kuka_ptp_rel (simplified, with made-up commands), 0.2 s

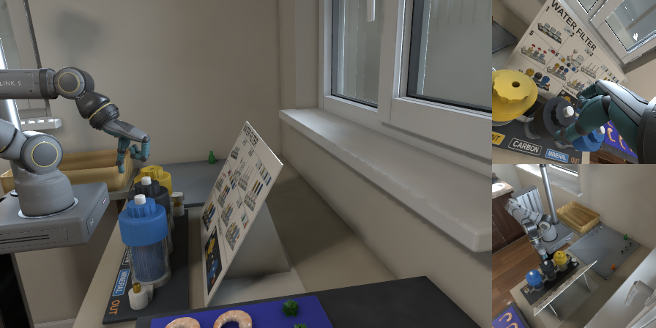R joints -42 -52 -61 127 -53 51 16, 349 -206 214, 0 0 -100, 97 -26 0, 22, tips 10 0 105, 17 35 53, 4 34 54. Torso joints 502. Base. Camera 484 -1009 449, 12 95 -29, 99 -14 -5

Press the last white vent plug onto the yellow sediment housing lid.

GRIP(21.9)
